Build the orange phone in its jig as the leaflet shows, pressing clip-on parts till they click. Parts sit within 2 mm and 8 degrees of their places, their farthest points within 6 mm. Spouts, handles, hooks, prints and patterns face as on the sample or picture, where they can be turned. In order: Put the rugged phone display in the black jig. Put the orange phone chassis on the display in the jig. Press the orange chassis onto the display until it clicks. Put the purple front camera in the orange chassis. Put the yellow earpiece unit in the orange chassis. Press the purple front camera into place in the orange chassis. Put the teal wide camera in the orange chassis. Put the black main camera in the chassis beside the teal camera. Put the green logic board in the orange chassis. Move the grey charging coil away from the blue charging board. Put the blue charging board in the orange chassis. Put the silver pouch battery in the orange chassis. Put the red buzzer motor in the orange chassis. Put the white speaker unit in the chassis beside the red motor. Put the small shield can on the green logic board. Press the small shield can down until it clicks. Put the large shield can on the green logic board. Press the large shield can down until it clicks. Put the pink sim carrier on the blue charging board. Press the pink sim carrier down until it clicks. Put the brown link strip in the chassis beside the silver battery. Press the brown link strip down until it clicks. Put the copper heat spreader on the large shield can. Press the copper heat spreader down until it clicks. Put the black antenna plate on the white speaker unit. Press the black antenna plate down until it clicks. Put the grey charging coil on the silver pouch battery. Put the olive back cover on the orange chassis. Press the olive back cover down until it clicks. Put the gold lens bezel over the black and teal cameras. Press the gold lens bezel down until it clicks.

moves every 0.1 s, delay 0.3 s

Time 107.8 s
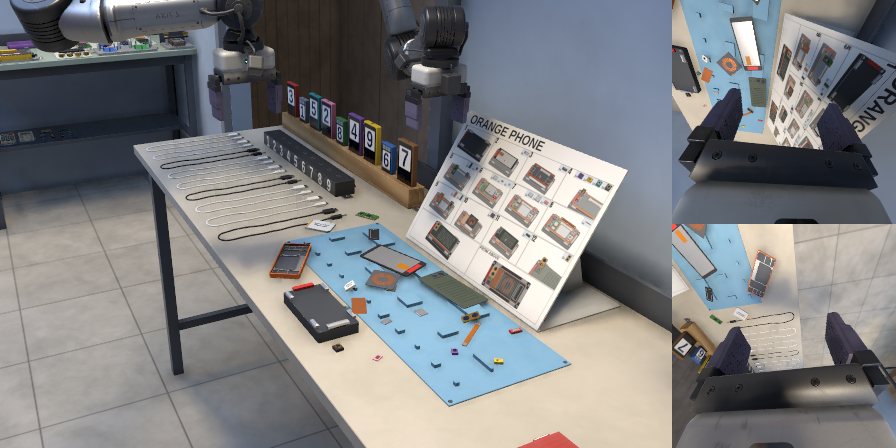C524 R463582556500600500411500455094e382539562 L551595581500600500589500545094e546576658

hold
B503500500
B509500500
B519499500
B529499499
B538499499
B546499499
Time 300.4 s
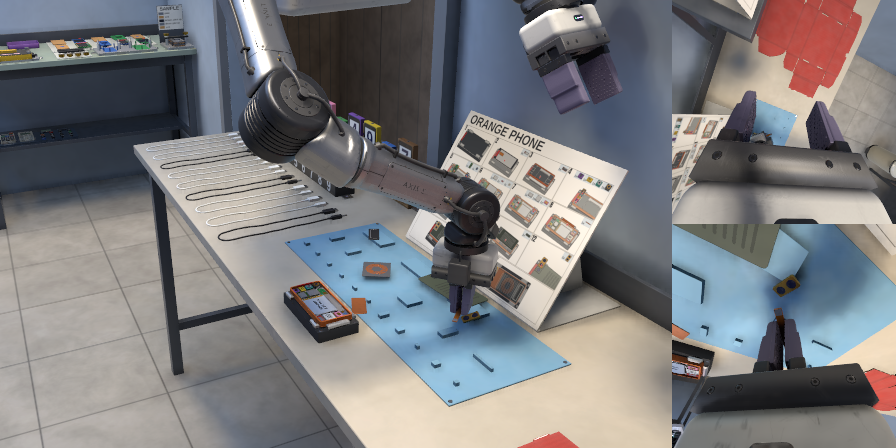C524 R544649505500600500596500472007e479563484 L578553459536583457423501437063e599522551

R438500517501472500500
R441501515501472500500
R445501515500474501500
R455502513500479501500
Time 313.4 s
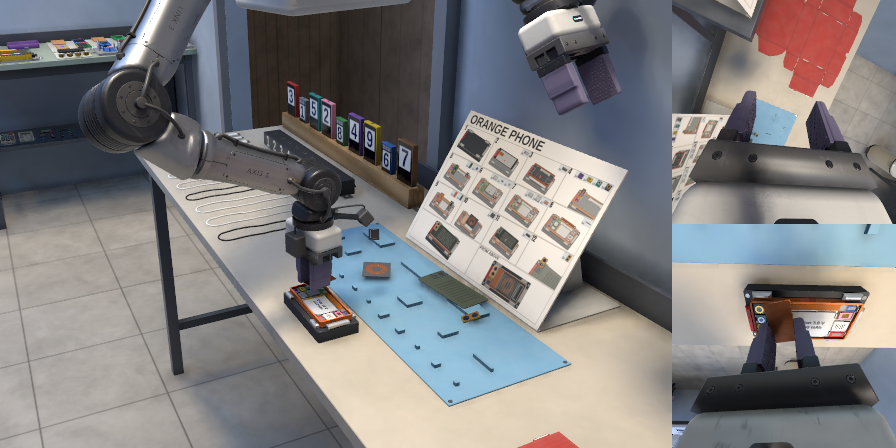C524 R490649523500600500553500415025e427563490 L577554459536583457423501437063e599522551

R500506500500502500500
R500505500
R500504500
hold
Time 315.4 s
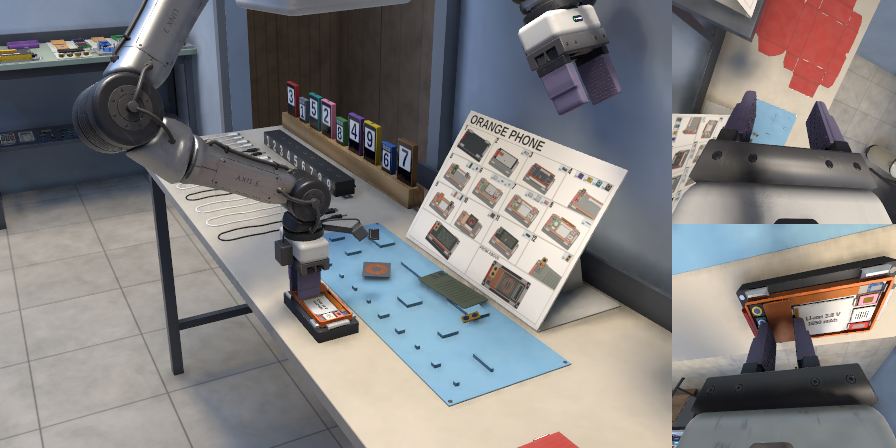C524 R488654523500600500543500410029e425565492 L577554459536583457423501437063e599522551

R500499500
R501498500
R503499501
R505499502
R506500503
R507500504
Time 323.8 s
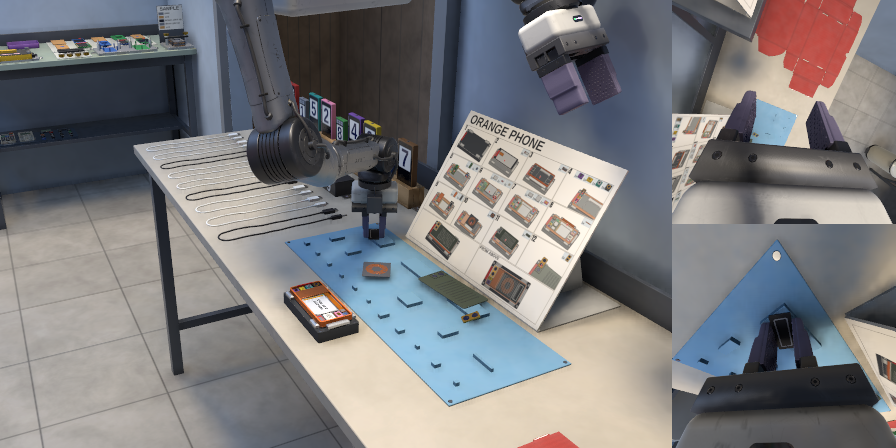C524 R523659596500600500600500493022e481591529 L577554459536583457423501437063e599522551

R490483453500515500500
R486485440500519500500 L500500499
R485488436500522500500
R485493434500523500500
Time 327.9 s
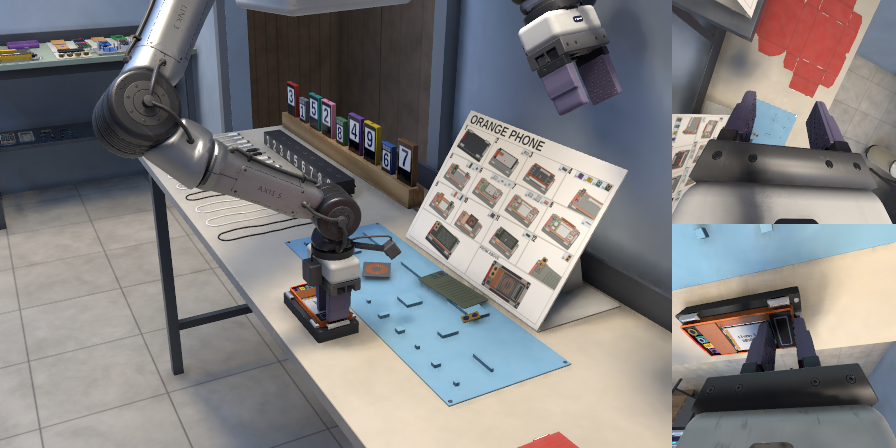C524 R500653505500600501543501410026e433564487 L578554459536583457423501437063e599522551

hold
hold
hold
hold
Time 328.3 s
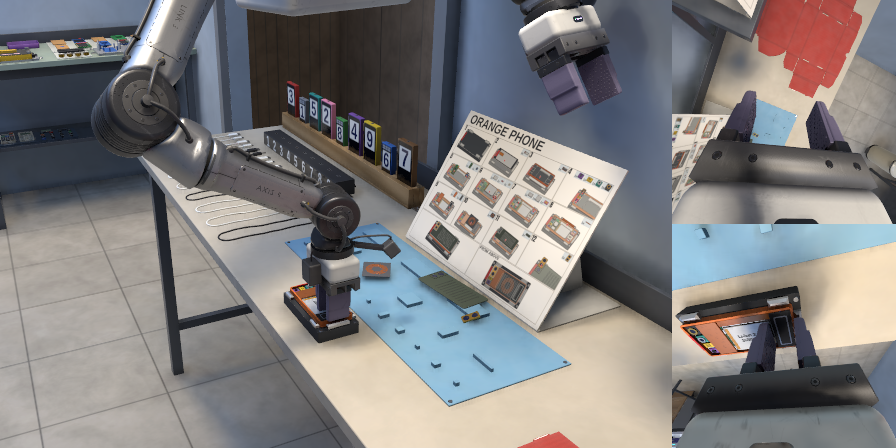C524 R500653505501600500543500410020e433563487 L578554459536583457423501437063e599522551

hold
hold
hold
R500501500
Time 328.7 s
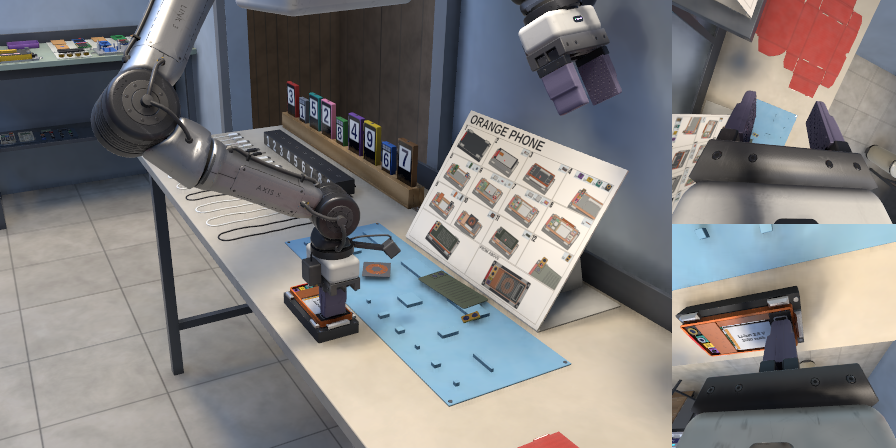C524 R500653505501600500543500410000e433563487 L578554459536583457423501437063e599522551

R500502500
R500505500
R500507500
R500508500
R500510500
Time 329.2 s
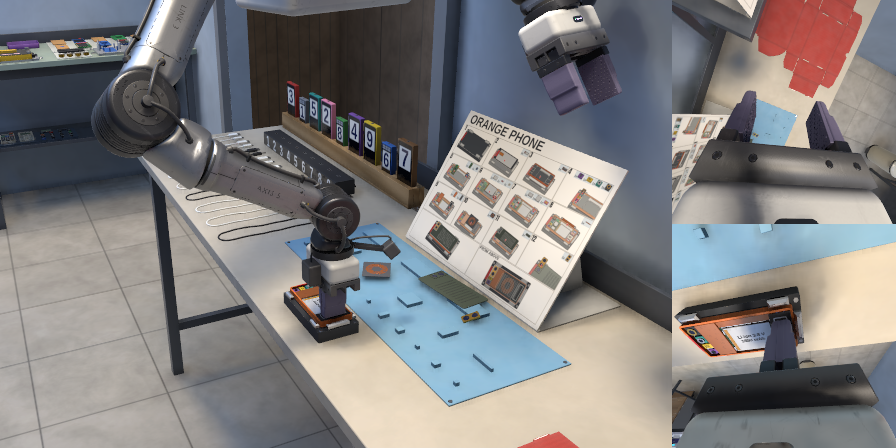C524 R500654505501600501543500410000e433564488 L577554459536583457423501437063e599522551

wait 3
R500512501
R500514501
R500515500
R500516500
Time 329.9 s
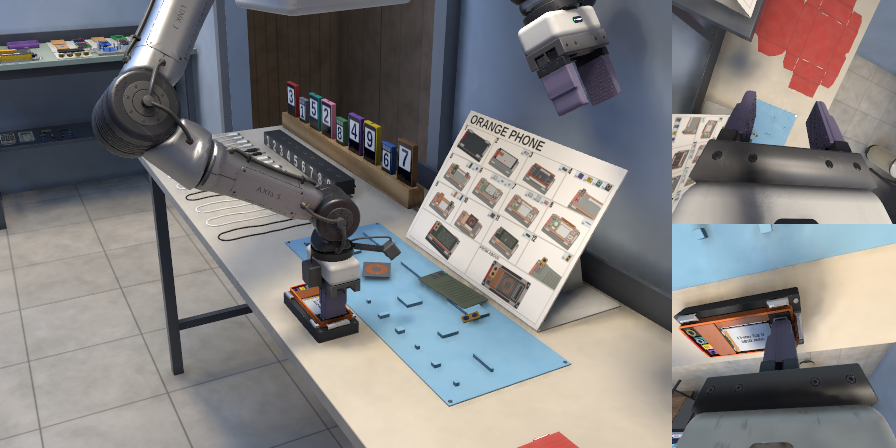C524 R500654505501600501543500410000e433564488 L577554459536583457423501437063e599522551

R500516500499500500500
R500515500
R500511500e505503500
R500507500
R500504500
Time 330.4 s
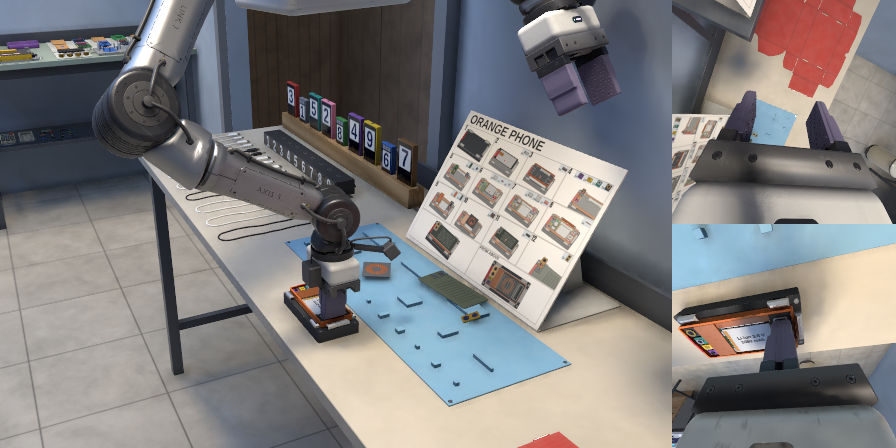C524 R500654505500600500543500410000e433564488 L577554459536583457423501437063e599522551

R500502500
R500501500500500500500
hold
hold
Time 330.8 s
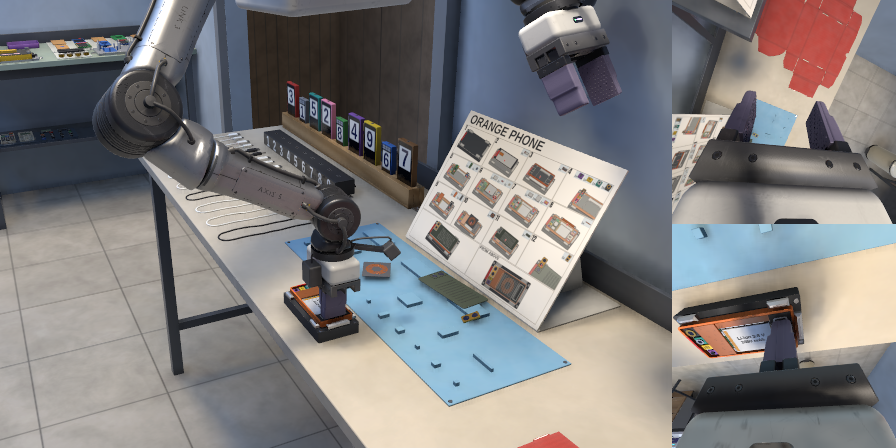C524 R500654505500600500543500410000e433564487 L578554459536583457423501437063e599522551

R500500500
R500498501
R502494504500501500500
R504491509500503500540
R510490523500507500540
R515490538500512500540
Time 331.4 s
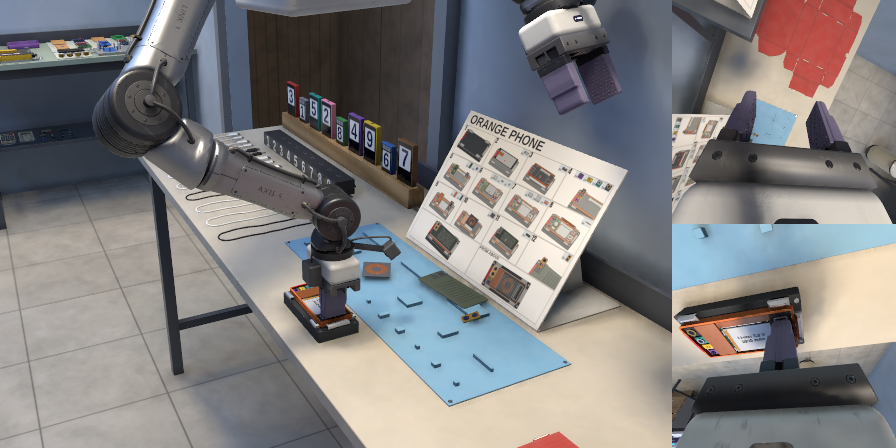C524 R500653506500600500542500409000e433563487 L578554459536583457423501437063e599522551

R519492549500515500540
R520496552500516500540
R521501553500516500540
R522505553500516500540
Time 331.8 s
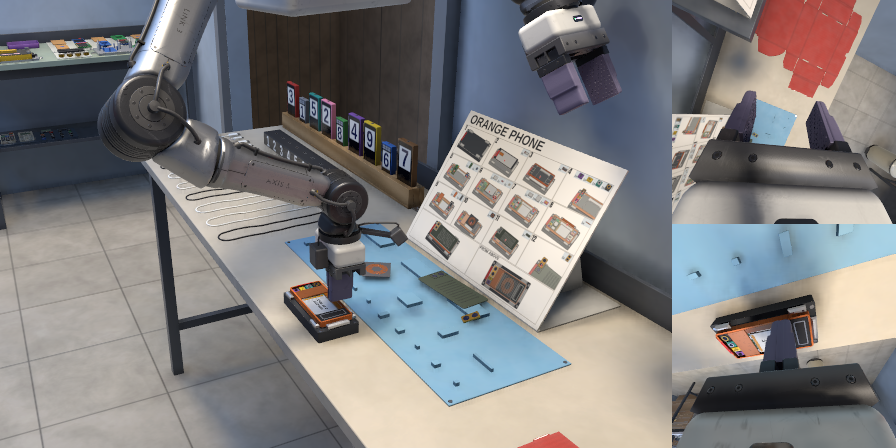C524 R506649519500600500528500404007e436569492 L578554459536583457423501437063e599522551

R521509551500516500540
R519511548500515500535e521524536
R515510540500512500500e518518530
R512508529500509500500
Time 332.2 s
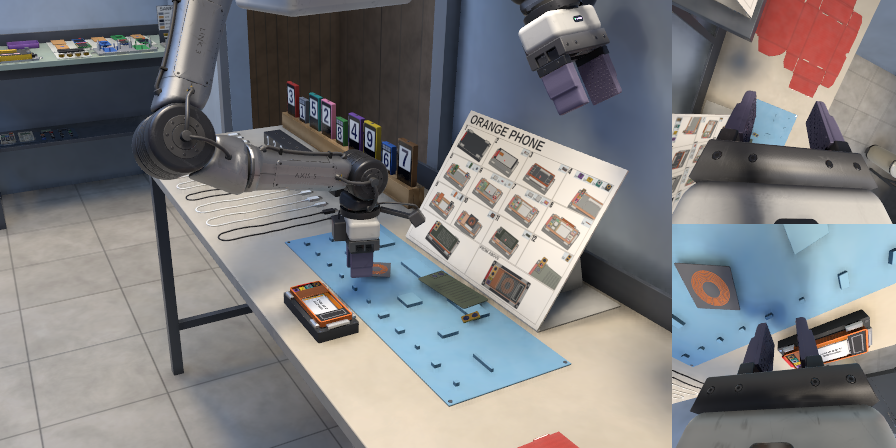C524 R515650539500600500507500400039e445582506 L578554459536583457423501437063e599522551

R507506517500506500500
R503503508
R501501503
hold
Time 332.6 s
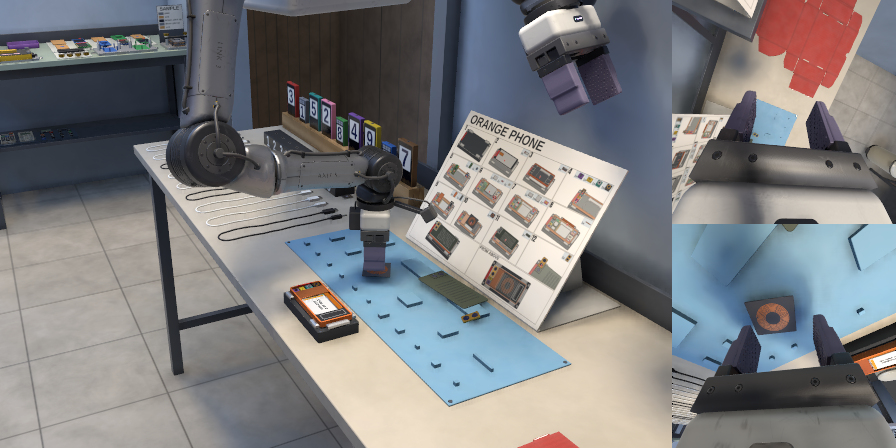C524 R521654554500600500490500400069e452588516 L578554459536583457423501437063e599522551

hold
hold
R500502499
R500505499
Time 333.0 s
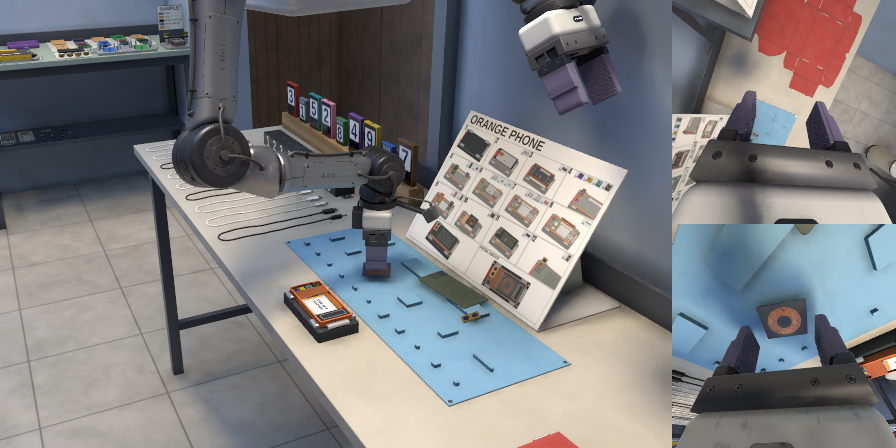C524 R522654555500600500489500401069e452589517 L578554459536583457423501437063e599522551

R500508499
R500510500
R500509500
R500508500
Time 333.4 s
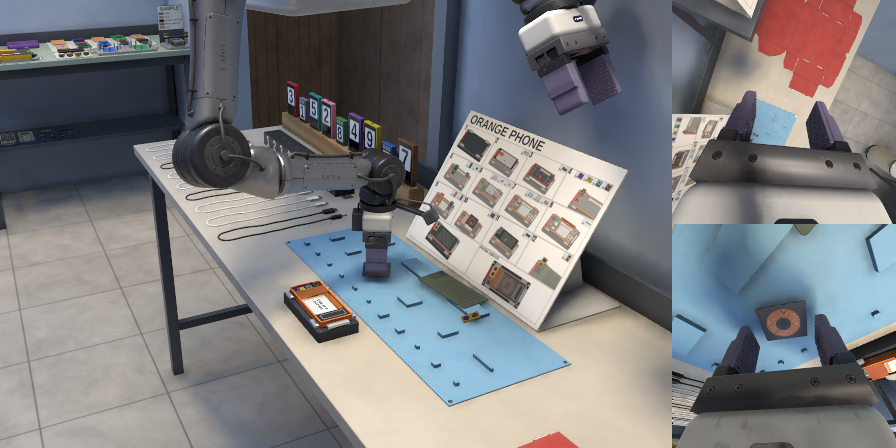C524 R522656555500600500489500401069e452589517 L578554459536583457423501437063e599522551

R500505500
R500503500
hold
hold
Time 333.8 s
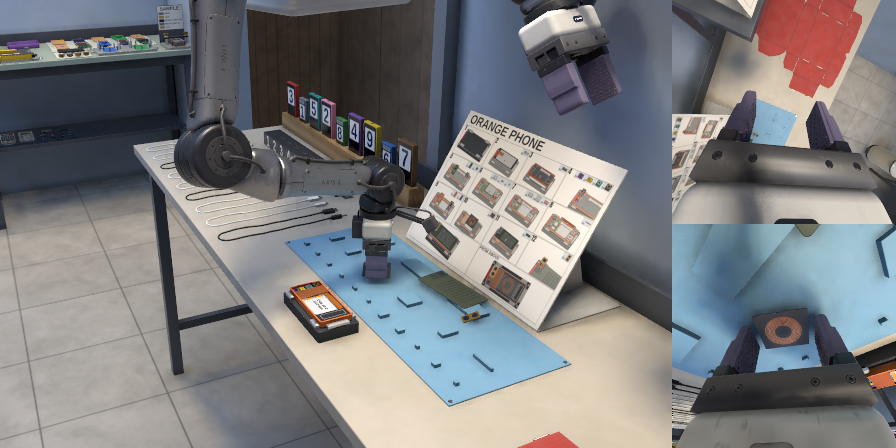C524 R522659555500600500489500401069e453589518 L578554459536583457423501437063e599522551

R500500500500501500486
hold
R500500500500500500500
hold
hold
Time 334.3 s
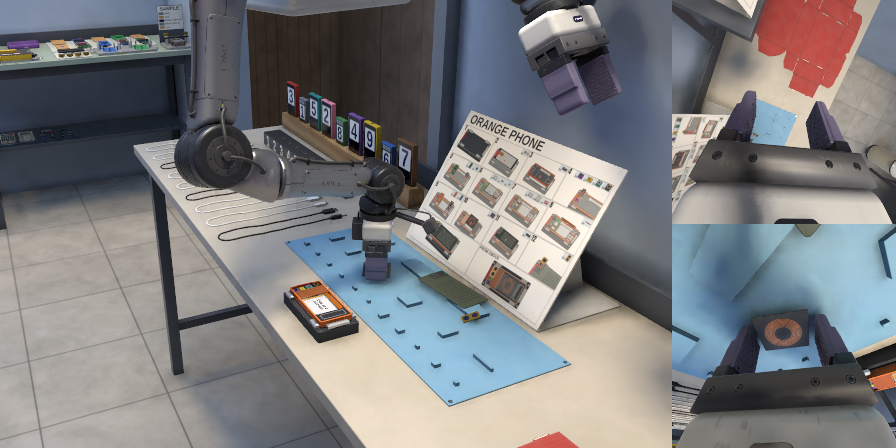C524 R522660555500600500489500401068e453589519 L578554459536583457423501437063e599522551

hold
R500498500
R500496500
R497490496500498500500
R493486489500496500500
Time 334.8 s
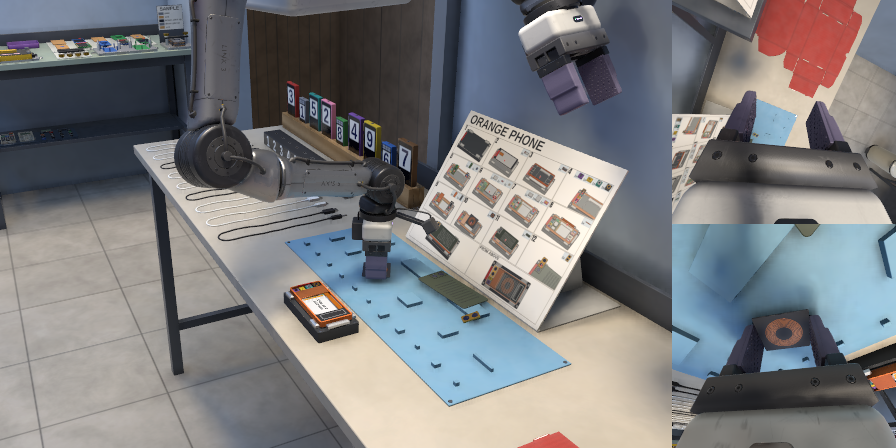C524 R522660555500600500489500401058e453589518 L578554459536583457423501437063e599522551

R485483474500491500500
R477483461500485500500
R470485450500481500500e473470455
R467488446500480500500e471464455
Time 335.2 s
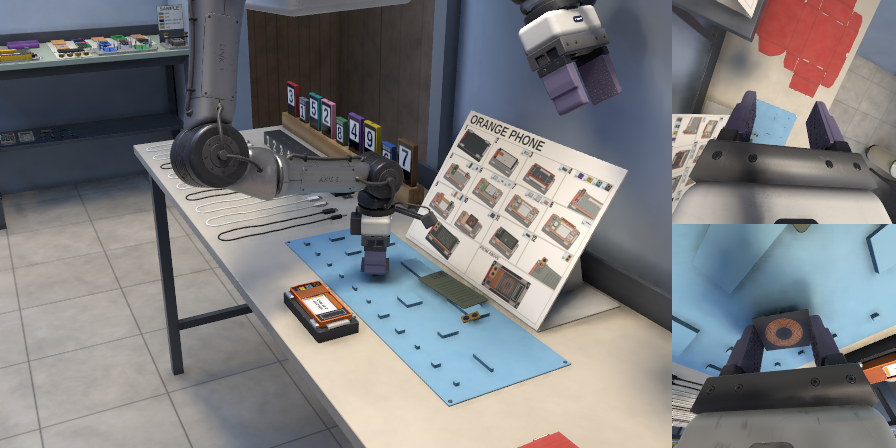C524 R519654550500600500496500400058e449586513 L578554459536583457423501437063e599522551

R468492447500480500500e472463461
R469496450500481500500
R475499459500484500500
R481501469500488501500
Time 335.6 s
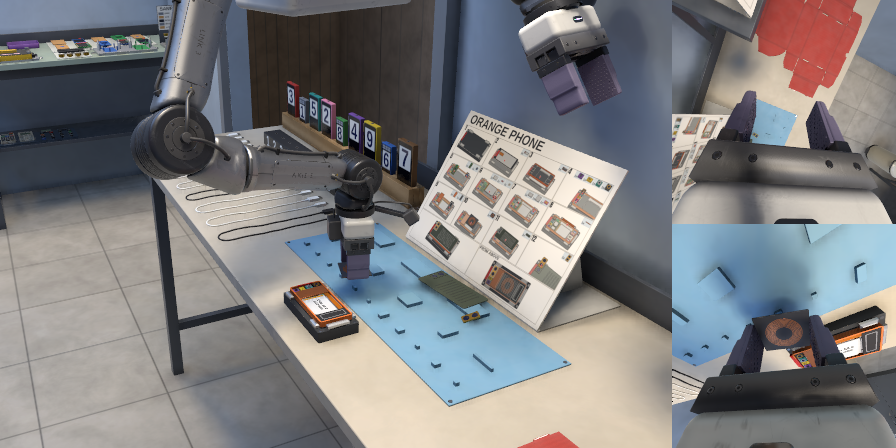C524 R506649531500600500521500402058e436572495 L578554459536583457423501437063e599522551

R489505482500493500500
R495508491500497500500
R498509498
R500508500
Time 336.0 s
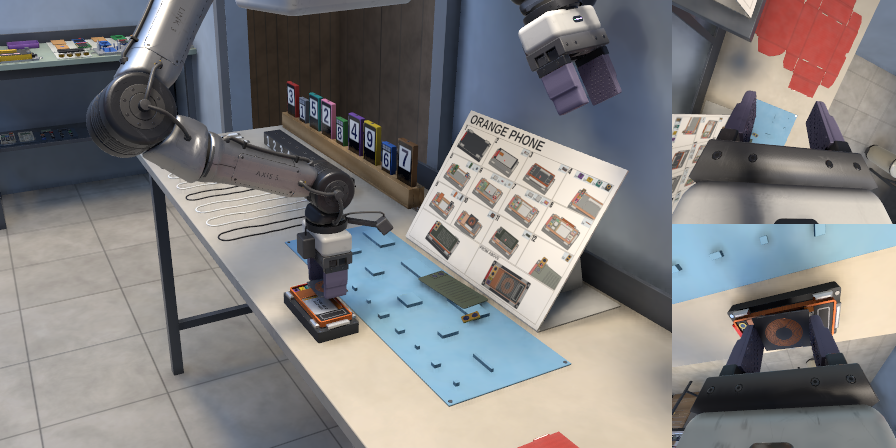C524 R496649516500600500541500409058e429563488 L578554459536583457423501437063e599522551

R500505500
R500502500
R500501500
hold
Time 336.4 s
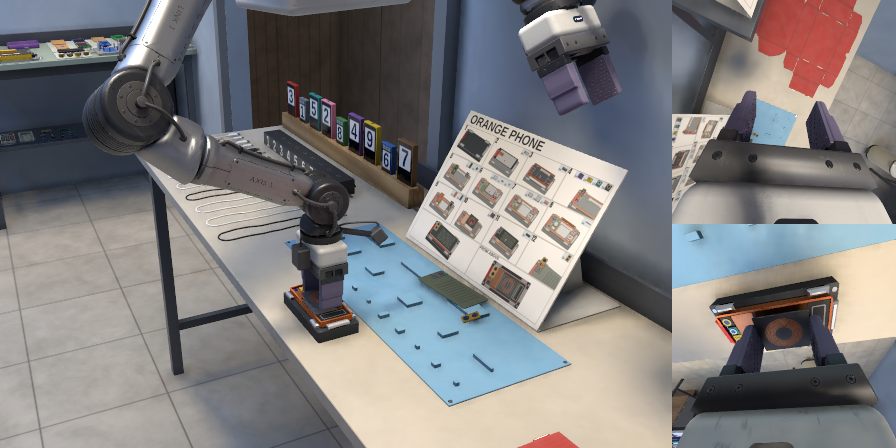C524 R495652514500600500543500410058e430564489 L578554459536583457423501437063e599522551

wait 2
R500501500
R500502500
R500503500
R500503500
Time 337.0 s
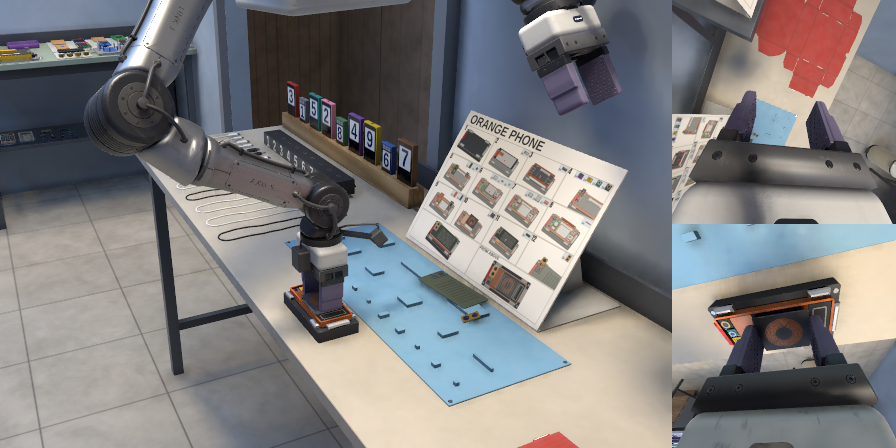C524 R495653514500600500542500409058e430564489 L578554459536583457423501437063e599522551

hold
R500501500
hold
hold
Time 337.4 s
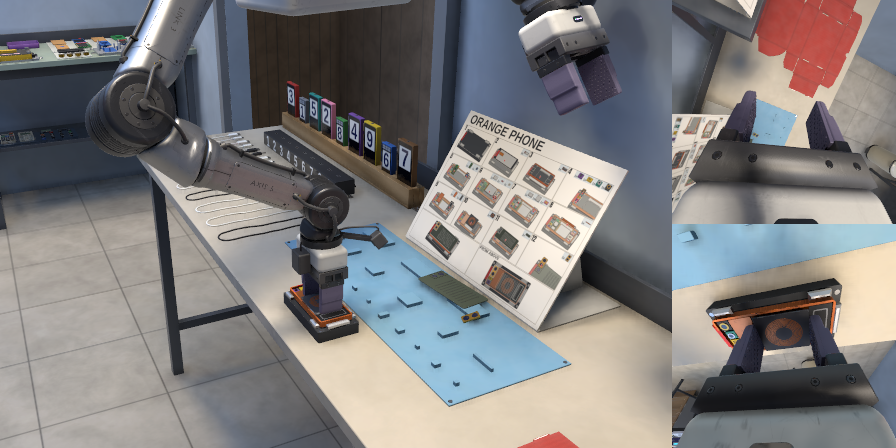C524 R495654514500600500542500409058e430564489 L578554459536583457423501437063e599522551

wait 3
R501500501
hold
R501500501
hold
hold
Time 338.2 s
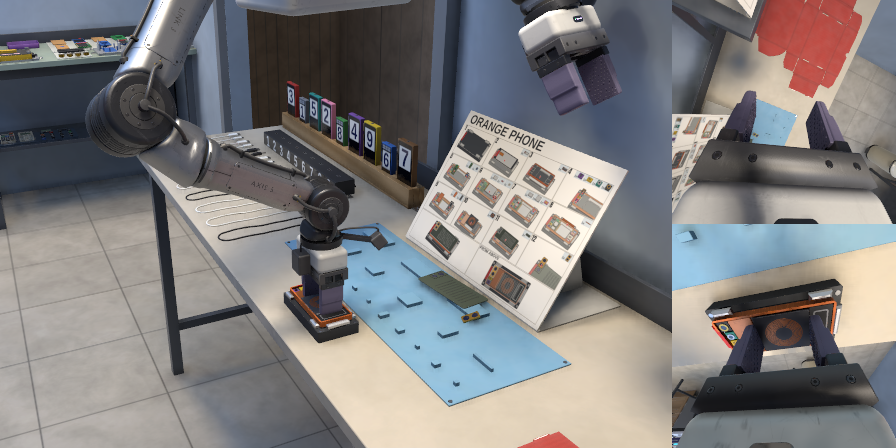C524 R495654514500600500542500409058e431565490 L578554459536583457423501437063e599522551

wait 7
R499500499
hold
hold
hold
hold
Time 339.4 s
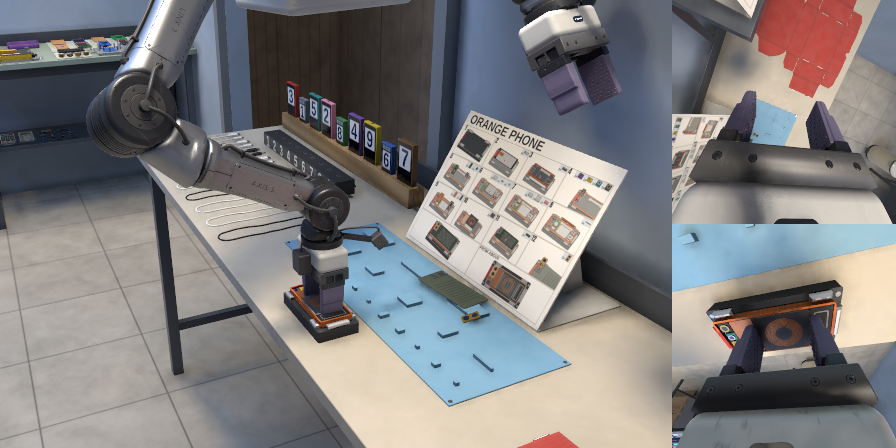C524 R495654514500600500542500409058e430565489 L578554459536583457423501437063e599522551

R499500500
hold
hold
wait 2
R500500500501500499500
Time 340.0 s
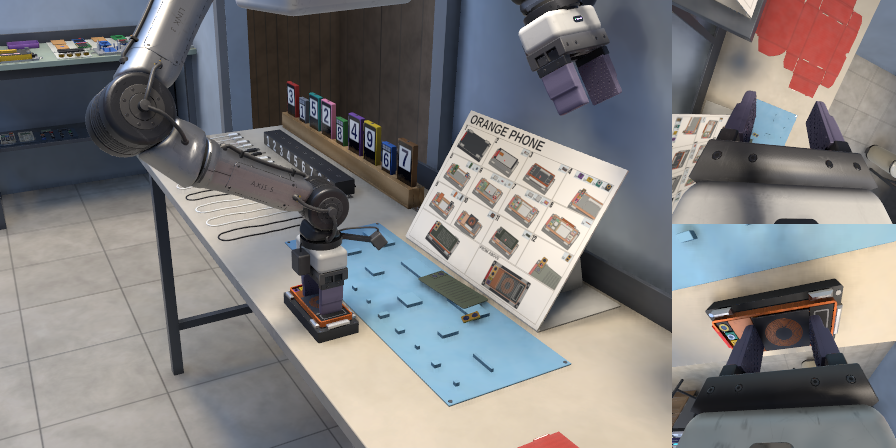C524 R495654514500600500542500409058e430565490 L578554459536583457423501437063e599522551

hold
R500500500
R500500500501500500504
hold
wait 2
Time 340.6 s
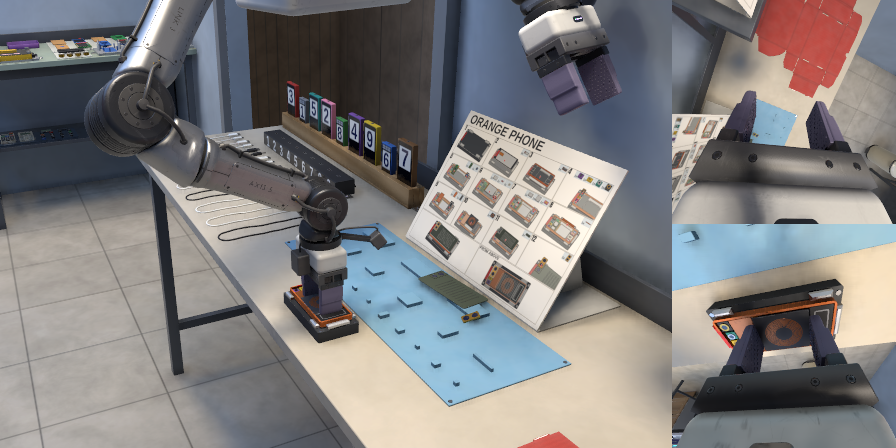C524 R495654515501600501542500409058e430564489 L578554459536583457423501437063e599522551

hold
R500497500
R500494500499500500500
R500491500
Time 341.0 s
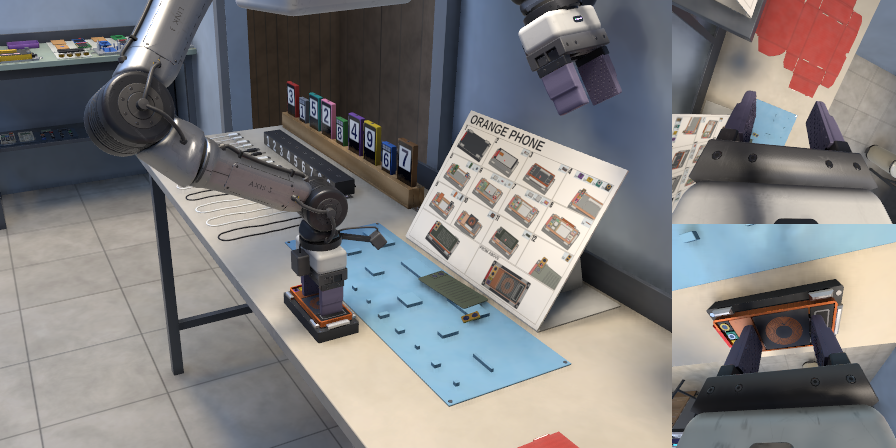C524 R495654514501600502542501409062e430564489 L578554459536583457423501437063e599522551

R500490500499500501500
R501491500
R501495500
hold
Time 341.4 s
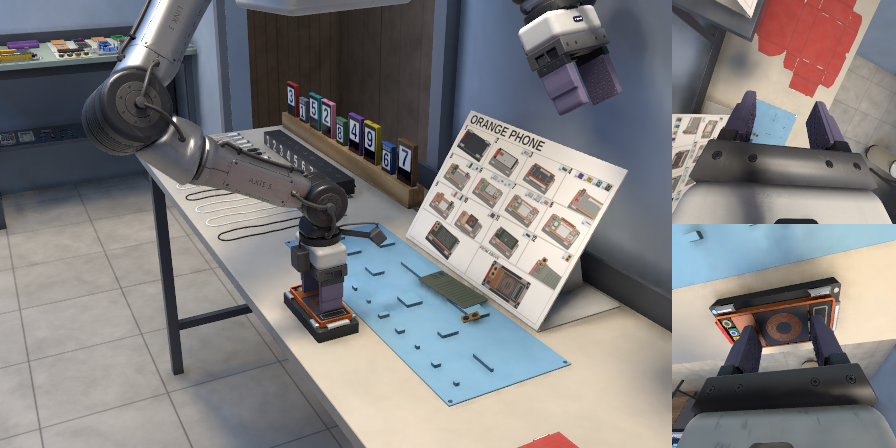C524 R495650514500600500542500409062e429563489 L578554459536583457423501437063e599522551

hold
R504499502500502500500
R509498504500507500508
R522498510500516500500
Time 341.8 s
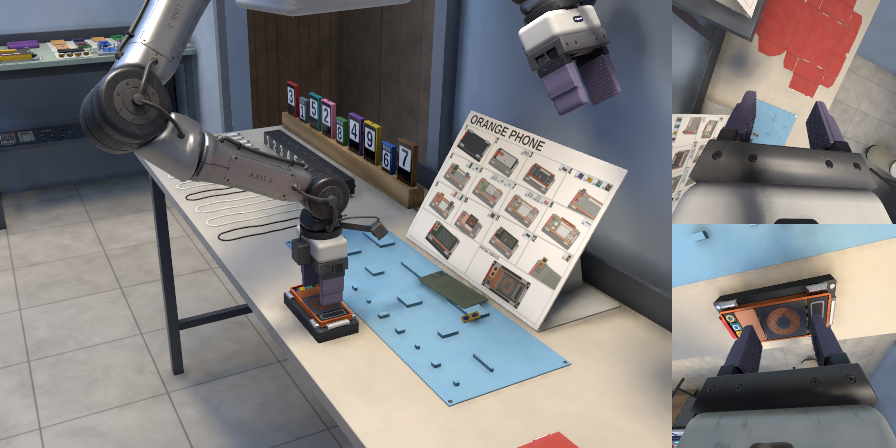C524 R495649514500600500542500409062e429563488 L578554459536583457423501437063e599522551

R534498515500525500500
R544499519500531500500
R548500520500535500500e535528521
R549500521500536500500
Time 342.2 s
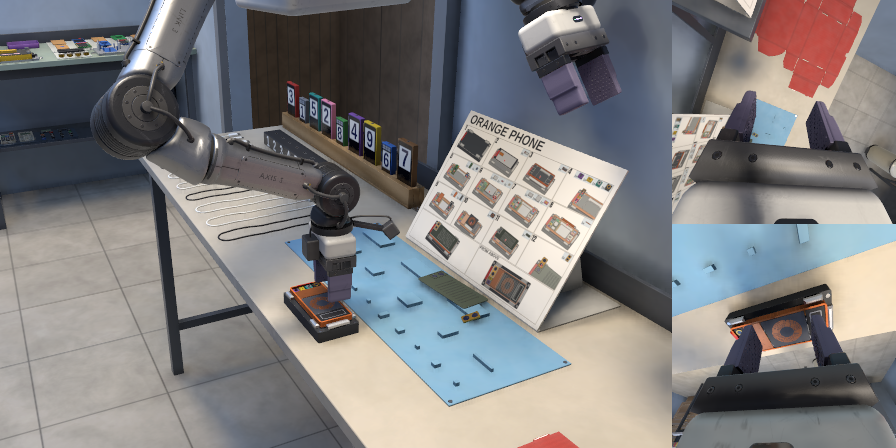C524 R504648518500600500522500402070e434568492 L577554459536583457423501437063e599522551

R549501520500536500500
R549505521500536500500
R548508521500536500500
R547509520500535500500
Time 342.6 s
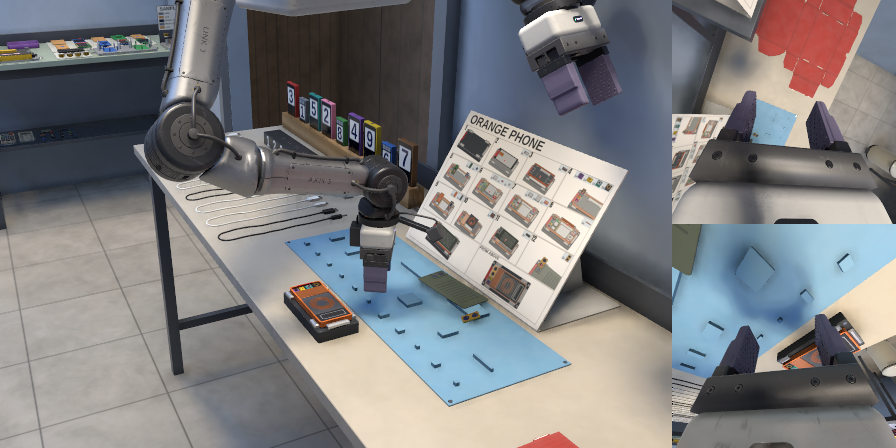C524 R525648526500600500470500405070e450580502 L578554459536583457423501437063e599522551

R544509519500532500500
R536508515499526500500
R527506511499520499500
R516504506500512499500
